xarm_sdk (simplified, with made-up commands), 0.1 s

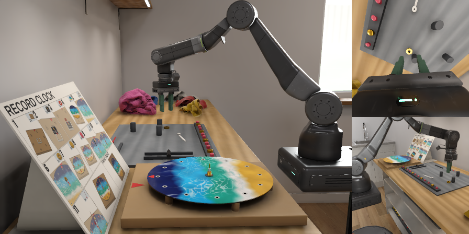R 614 -297 102, 0 1 -100, 82 57 0, 35. Base. Camera 607 1141 344, -2 -98 -19, -100 3 0
arm.set_servo_cartesian([613.9, -297.1, 101.9, -180.0, -0.5, 124.7])
arm.set_gripper_position(273)
base.move(0.0, 0.0, 0.0)

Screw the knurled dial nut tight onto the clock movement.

arm.set_servo_cartesian([615.9, -307.4, 84.4, -180.1, -0.1, 127.1])
base.move(0.1, -0.1, 0.0)
